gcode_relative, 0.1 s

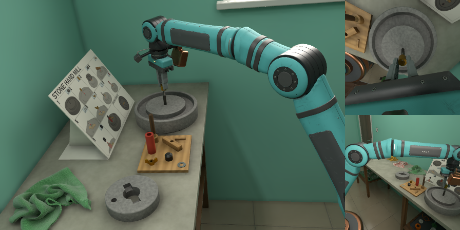R 864 -340 149, 0 0 -100, 82 -57 0, 21. Camera 305 755 736, 38 -77 -51, -92 -38 -10

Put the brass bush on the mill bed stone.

G91 G1 X0.8 Y0.2 Z-3.9 A0.0 B0.0 C0.0 S0.0
